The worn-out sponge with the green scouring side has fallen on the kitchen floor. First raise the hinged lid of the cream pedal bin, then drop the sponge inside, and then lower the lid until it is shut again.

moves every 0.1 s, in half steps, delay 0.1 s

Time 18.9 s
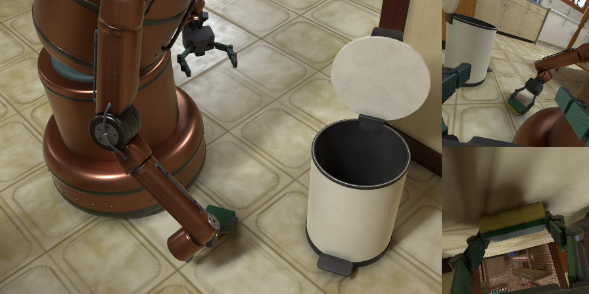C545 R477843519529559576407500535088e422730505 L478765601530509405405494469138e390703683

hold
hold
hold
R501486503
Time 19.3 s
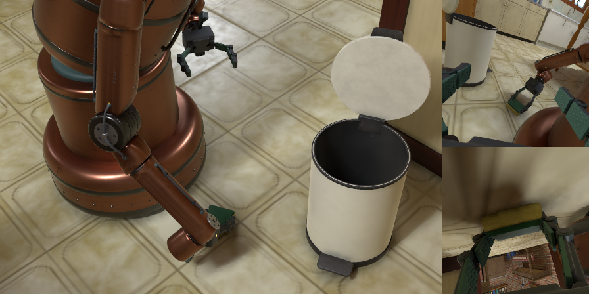C545 R477843519529559576406500535075e422730505 L478765601530509405405494469138e390703683

R501460503
R504426502
R510396498
R521378497500502500500
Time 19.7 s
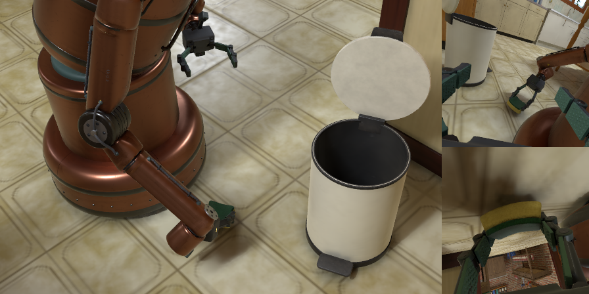C545 R477835519528559575406500535075e415729507 L478765601530509405405494469138e390703683

R533370496500504500500e432474523
R543368494503506499500
R548370492503506499500
R540394495503506499500
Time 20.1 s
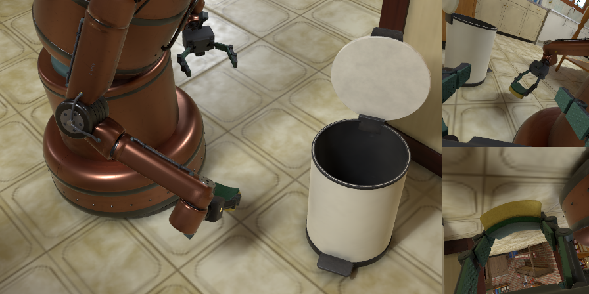C545 R483813518530560574407500538075e402724511 L478765602530509405405494469138e390703683

R525436499
hold
R503494499
hold
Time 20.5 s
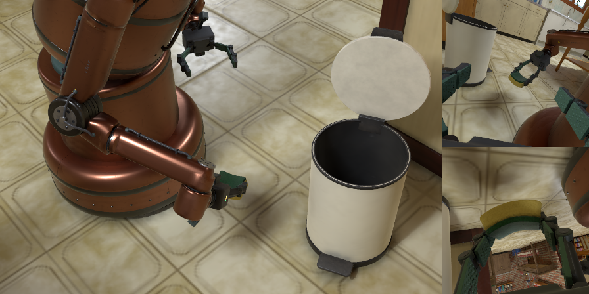C545 R487802518531560574408500539075e398722511 L478765601530509405405494469138e390703683

hold
hold
R510474498
R520446494501502498500
R533412491501504498500
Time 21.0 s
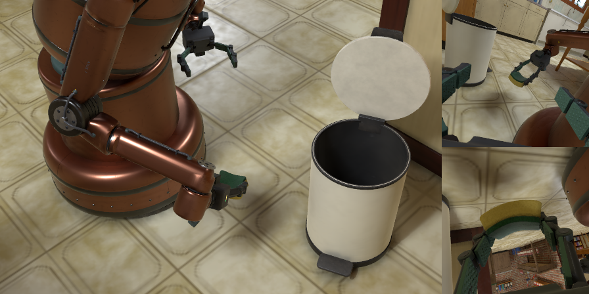C545 R488801518532559574408500540075e398722511 L478765601530509405405494469138e390703683

R540394490500506500500
R548382492500506500500e496496494
R550378493500506500500e502500490
R557380492e514506485
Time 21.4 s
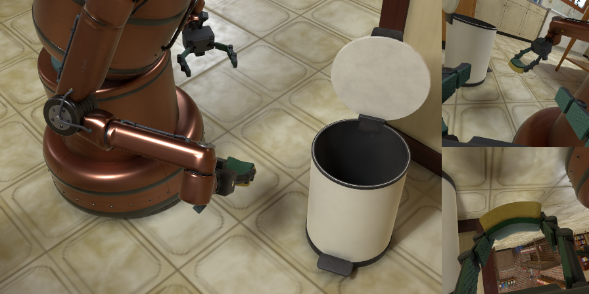C545 R494784516534560573409500542075e396720510 L478765602530509405405494469138e390703683

R560382491503506499500
R569386491503506499500
R576390490503506499500
R586400488500506500500
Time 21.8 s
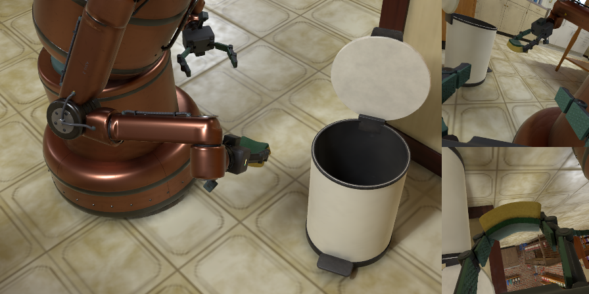C545 R506762514537560571411500546075e402722504 L478765601530509405405494469138e390703683

R595410486500506500500e581524455
R605426484501508498500e596526457
R614442484501508498500e608524459
R622462481e614520461
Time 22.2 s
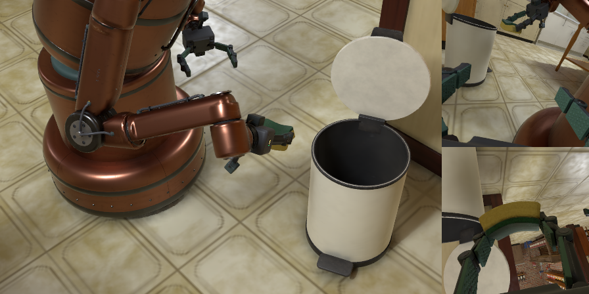C545 R520748512539560570413500549075e412725498 L478765601530509405405494469138e390703683

R627478481500506500500e620514466
R629494480500508500500e619510475
R629508480e615506482
R627522481498508499500
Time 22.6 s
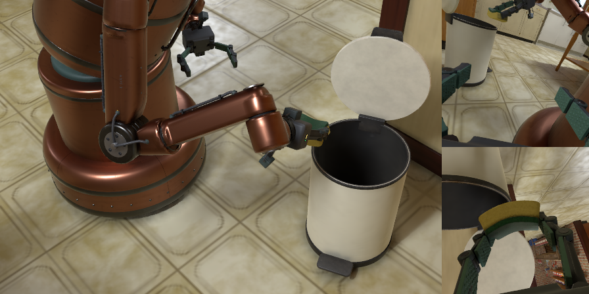C545 R542743508541560569414499552075e433728491 L478765602530510405405494469138e390703683

R621538483
R605562484498506499500
R588582487
R564590491
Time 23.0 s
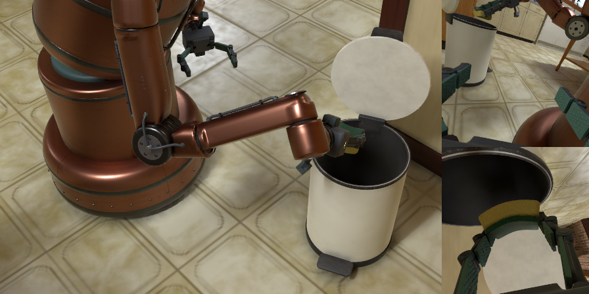C545 R563748505543560568416499554075e452728489 L478765601530510405405494469138e390703683

R545580495
R523552498
R510526498
hold
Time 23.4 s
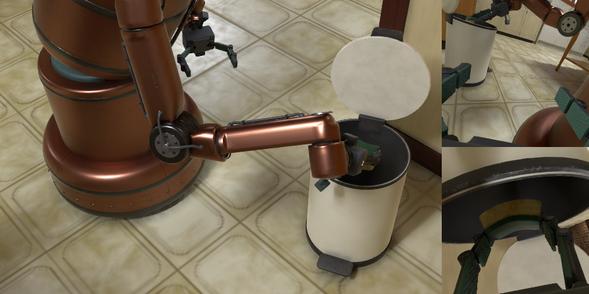C545 R573762504544559568416499555075e460728490 L478765601530510405405494469138e390703683

hold
hold
R499500502500500500530
hold
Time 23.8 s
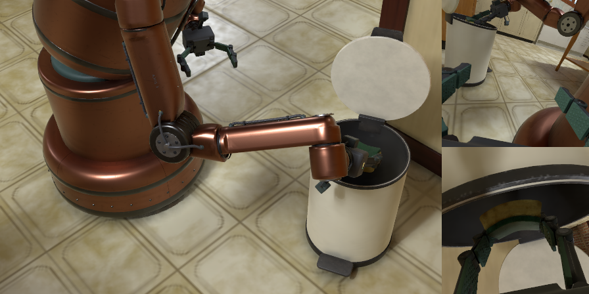C545 R573763504544560567417500555075e460728490 L478765601530509405405494469138e390703683

hold
hold
hold
hold
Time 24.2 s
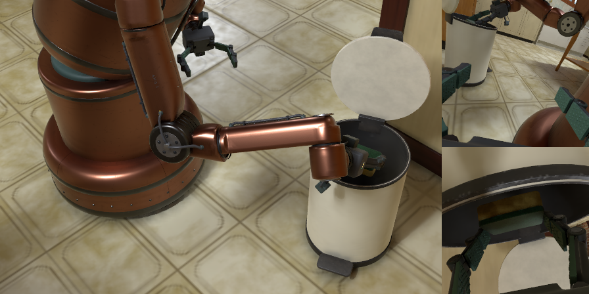C545 R573763504544560567417500555099e460728490 L478765601530509405405494469138e390703683

R498498499498500499500
R499484497492496494500
R497468496485490489500
R496446494478484481500
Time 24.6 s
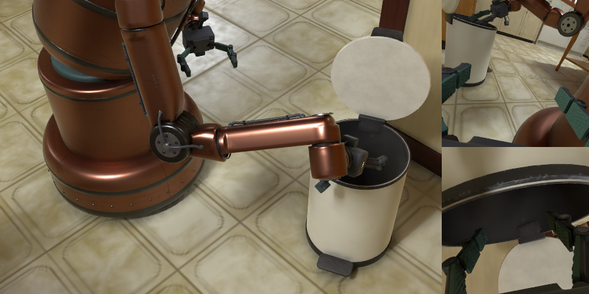C545 R573762504544561566416503554105e459727490 L478765601530509405405494469138e390703683

R495434493473480478500
R495426496470478475500
R497424501468476474500
R499424506468476474500
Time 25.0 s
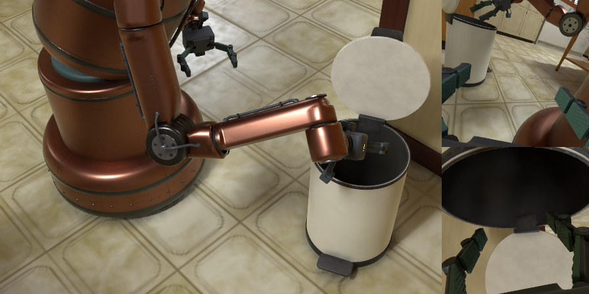C545 R572752503545565561412519544105e458726486 L478765601530509405405494469138e390703683

R502424510468476474500
R506426516471476473500
R506426520471476473500
R508426526471476473500
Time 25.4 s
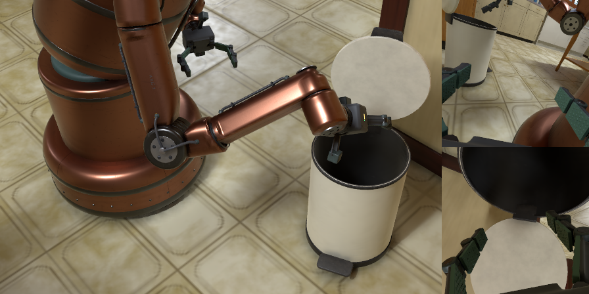C545 R573737505548569554413543523105e458723480 L478765601530509405405494469138e390703683

R509426527468478474500e518488484
R509428528468478474500e523488484
R509428528468478474500
R510428529469476472500
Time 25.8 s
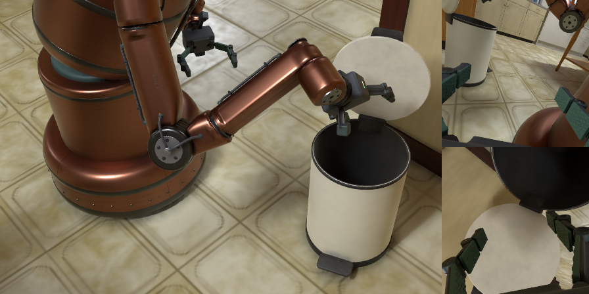C545 R574726509552571548418557504105e461722478 L478765601530509405405494469138e390703683

R510428529469476472500
R511428532469476472500
R511430532468476474500
R512434535468476474500
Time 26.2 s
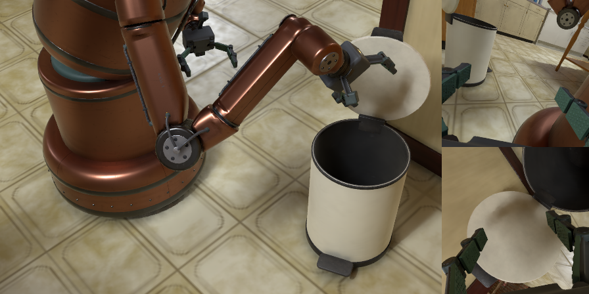C545 R576714514557570542430568481105e466718474 L478765601530509405405494469138e390703683

R514436536470476475500
R516440541471476473500
R519442544469478472500
R522452552469478472500
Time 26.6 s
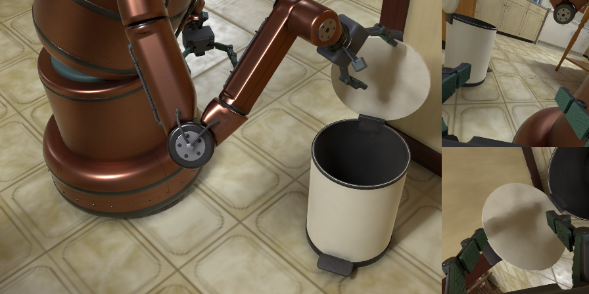C545 R579702521563568537447572456105e474713470 L478765601530509405405494469138e390703683

R524460556468478474500
R523470553474480476500
R519476544478484481500
R511486528488490488500
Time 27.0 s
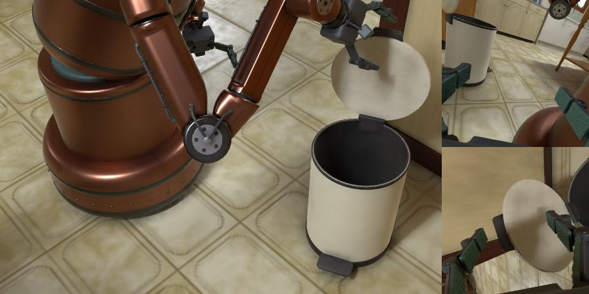C545 R582695529568565533463570438105e481710470 L478765601530509405405494469138e390703683

hold
hold
R500498500
hold
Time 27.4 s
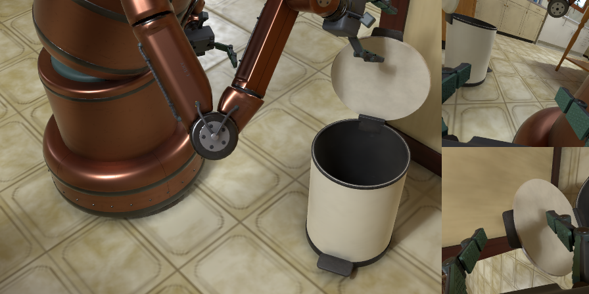C545 R584694533570563533470568433105e483710471 L478765601530509405405494469138e390703683

R501502503500500500471
R506518512
R510534520500498500500
R512546526
R512546526
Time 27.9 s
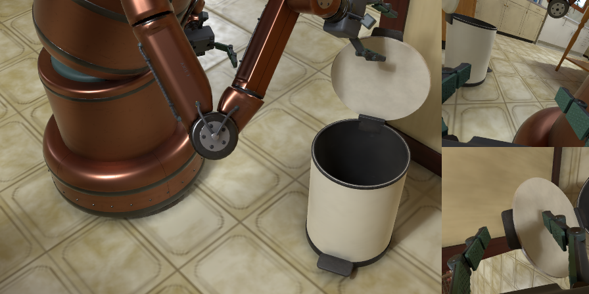C545 R585696534570563533470568433090e483711472 L478765601530509405405494469138e390703683

R510536520
R506526512
R493508488504500497500
R481498460506500496500
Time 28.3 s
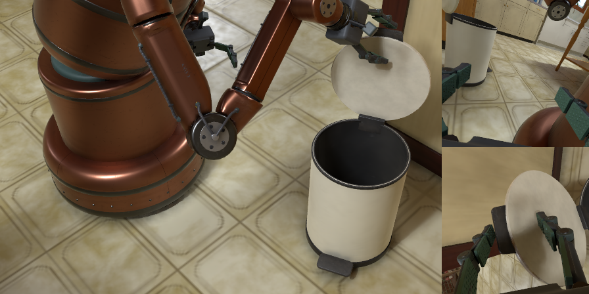C545 R587703538570563534470568433076e481713475 L478765601530510405405494469138e390703683

R469492430511500496500
R461494410512500494500
R451504393513500495500
R447514384514500493500
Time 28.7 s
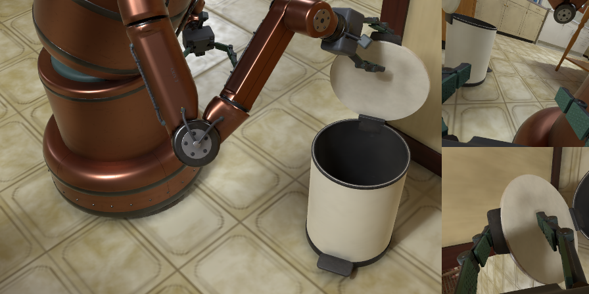C545 R582703528571560537472572437076e471714469 L478765602530509405405494469138e390703683

R447526379513500495500
R449538380512500494500
R450548383512500494500
R451560388512502494500
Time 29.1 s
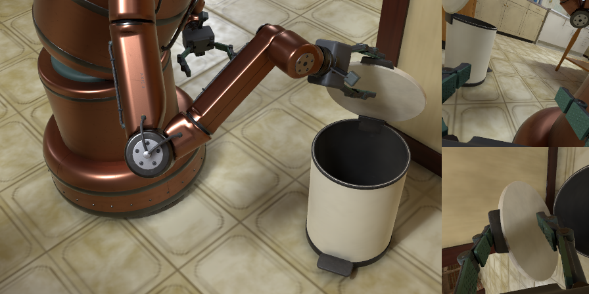C545 R573706508573554542475578443076e448711461 L478765602530509405405494469138e390703683

R455576399512502494500e396490504
R461592410512502494500e416496513
R467606425e436502518
R473614436505500498500e456506519
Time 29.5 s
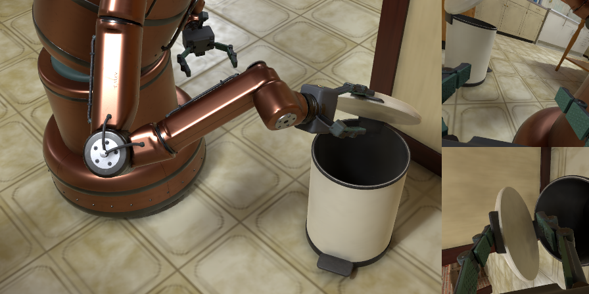C545 R565719490575548546478583449076e429708460 L478765601530509405405494469138e390703683

R477614447
R479608455
R482592467500502500500
R488576479
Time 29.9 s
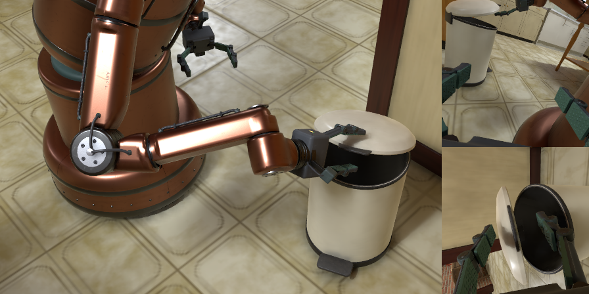C545 R561738480575546547479585451076e423710463 L478765601530510405405494469138e390703683

R494560488
R498548495
R499542497
R500536500
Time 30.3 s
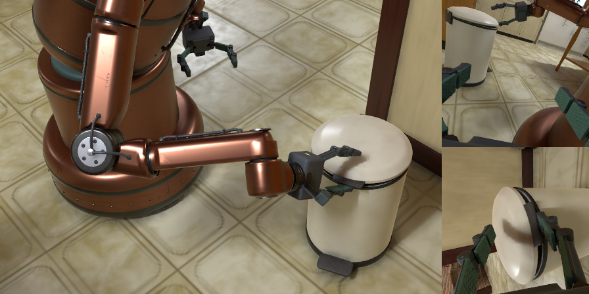C545 R559750477576546547479585451076e422712466 L478765601530510405405494469138e390703683

R500524500500500500500
R500510500
hold
hold
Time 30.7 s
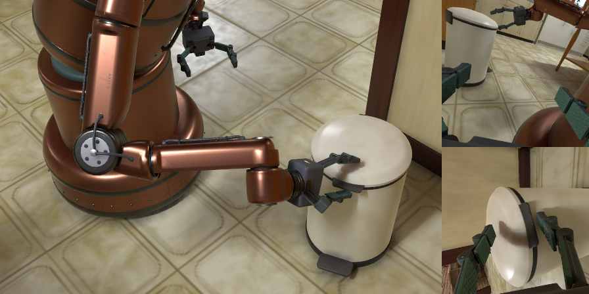C545 R559755477576546547479585451076e423713467 L478765601530510405405494469138e390703683

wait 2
R483490490500500500540
R464482478500500500540
R440468463500500500540
R428458457500500500539
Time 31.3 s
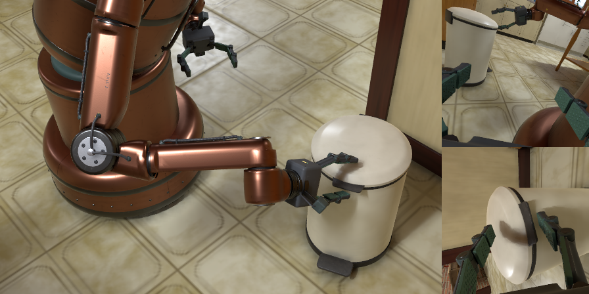C545 R557754475576546546479585451081e421712467 L478765601530509405405494469138e390703683

R419448448
R413444445
R419448451
R435456460
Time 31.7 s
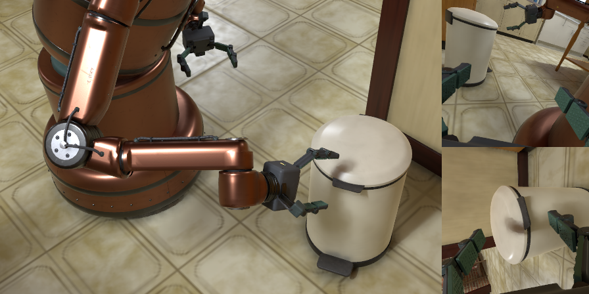C545 R543746467576546546478584451114e409705464 L478765601530509405405494469138e390703683

R460472477
hold
hold
hold
